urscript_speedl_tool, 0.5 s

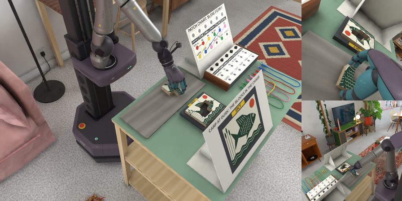R 133 933 884, 0 100 0, 67 1 -75, 65, tips 15 6 125, 24 85 125, 6 86 125, -10 40 66, -22 39 60. Base. Camera 1725, 0 76 65, 100 -1 0

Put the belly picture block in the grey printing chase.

speedl(in_tool([-0.001, 0.001, 0.006, 0.00, 0.00, 0.00]), a=5)
rq_move(142)
set_thumb([0.000, 0.013, 0.000])
set_index([0.000, -0.009, 0.000])
set_middle([0.000, -0.011, 0.000])
set_ring([0.000, 0.000, 0.000])
set_little([0.000, 0.000, 0.000])
set_base([0.000, 0.000, 0.000])
